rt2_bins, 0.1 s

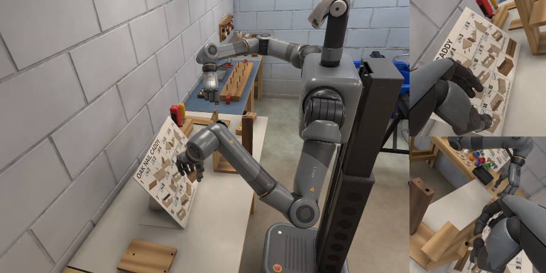R 486 -44 326, 0 0 -100, -21 98 0, 0, tips 17 35 107, 25 54 109, 6 45 64, -14 43 56. L 476 320 236, 1 0 -100, -76 65 0, 41, tips 17 -18 123, 26 -75 125, 6 -75 125, -15 -75 121. Base. Camera 189 993 892, 27 -78 -57, -96 -27 -8

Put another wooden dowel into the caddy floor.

0 129 130 123 128 128 129 254 128 128 128 128 128 128 128 128 128 128 128 128 128 128 128 128 128 128 146 128 128 128 128 128 128 128 128 128 128 128 128 128 128 128
